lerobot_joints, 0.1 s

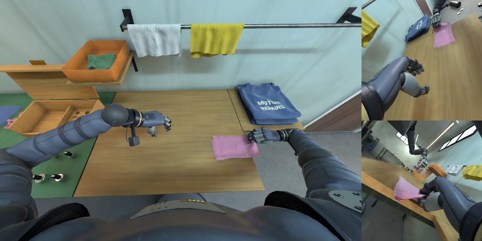R joints 33 45 -40 19 -43 115 46, 400 -416 826, 6 72 -69, 1 70 72, 0, tips 16 42 122, 21 57 124, 4 56 124, -13 54 122, -28 55 109. L joints 48 51 -62 129 61 -57 7, 407 72 973, 5 -9 -99, -44 89 -10, 44, tips 15 -17 124, 21 -76 125, 4 -76 125, -12 -77 121, -27 -79 109. Torso joints 753. Base. Head -3 54. Camera 123 -4 1454, 58 -3 -81, -5 -100 0
{"right_j1.pos": 33.4, "right_j2.pos": 45.4, "right_j3.pos": -40.2, "right_j4.pos": 18.5, "right_j5.pos": -42.9, "right_j6.pos": 115.1, "right_j7.pos": 46.4, "right_grip.pos": 0, "right_thumb_x.pos": 15.7, "right_thumb_y.pos": 42.1, "right_thumb_z.pos": 122.3, "right_index_x.pos": 21.2, "right_index_y.pos": 56.9, "right_index_z.pos": 124.3, "right_middle_x.pos": 3.8, "right_middle_y.pos": 56.4, "right_middle_z.pos": 124.4, "right_ring_x.pos": -12.5, "right_ring_y.pos": 53.7, "right_ring_z.pos": 121.9, "right_little_x.pos": -28.0, "right_little_y.pos": 55.5, "right_little_z.pos": 109.3, "left_j1.pos": 47.8, "left_j2.pos": 50.8, "left_j3.pos": -62.5, "left_j4.pos": 128.9, "left_j5.pos": 60.8, "left_j6.pos": -57.5, "left_j7.pos": 6.7, "left_grip.pos": 46, "left_thumb_x.pos": 15.0, "left_thumb_y.pos": -17.3, "left_thumb_z.pos": 124.3, "left_index_x.pos": 20.9, "left_index_y.pos": -76.4, "left_index_z.pos": 125.4, "left_middle_x.pos": 4.2, "left_middle_y.pos": -76.4, "left_middle_z.pos": 125.2, "left_ring_x.pos": -12.1, "left_ring_y.pos": -77.4, "left_ring_z.pos": 121.4, "left_little_x.pos": -27.4, "left_little_y.pos": -78.8, "left_little_z.pos": 109.2, "t1.pos": 752.7, "forward.pos": 0.0, "left.pos": 0.0, "turn_left.pos": 0.0, "pan.pos": -2.8, "tilt.pos": 54.5}

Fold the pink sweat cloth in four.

{"right_j1.pos": 33.3, "right_j2.pos": 45.5, "right_j3.pos": -40.2, "right_j4.pos": 18.7, "right_j5.pos": -42.9, "right_j6.pos": 115.0, "right_j7.pos": 46.5, "right_grip.pos": 0, "right_thumb_x.pos": 16.4, "right_thumb_y.pos": 52.5, "right_thumb_z.pos": 118.0, "right_index_x.pos": 20.8, "right_index_y.pos": 50.6, "right_index_z.pos": 122.0, "right_middle_x.pos": 4.0, "right_middle_y.pos": 53.8, "right_middle_z.pos": 123.2, "right_ring_x.pos": -12.5, "right_ring_y.pos": 53.6, "right_ring_z.pos": 121.9, "right_little_x.pos": -27.9, "right_little_y.pos": 55.4, "right_little_z.pos": 109.3, "left_j1.pos": 47.8, "left_j2.pos": 50.9, "left_j3.pos": -62.5, "left_j4.pos": 128.9, "left_j5.pos": 60.8, "left_j6.pos": -57.5, "left_j7.pos": 6.7, "left_grip.pos": 46, "left_thumb_x.pos": 15.1, "left_thumb_y.pos": -17.0, "left_thumb_z.pos": 124.3, "left_index_x.pos": 21.7, "left_index_y.pos": -76.2, "left_index_z.pos": 125.4, "left_middle_x.pos": 4.2, "left_middle_y.pos": -76.3, "left_middle_z.pos": 125.3, "left_ring_x.pos": -12.1, "left_ring_y.pos": -77.2, "left_ring_z.pos": 121.4, "left_little_x.pos": -27.3, "left_little_y.pos": -79.1, "left_little_z.pos": 109.2, "t1.pos": 752.7, "forward.pos": -0.1, "left.pos": 0.0, "turn_left.pos": 0.0, "pan.pos": -2.7, "tilt.pos": 54.5}
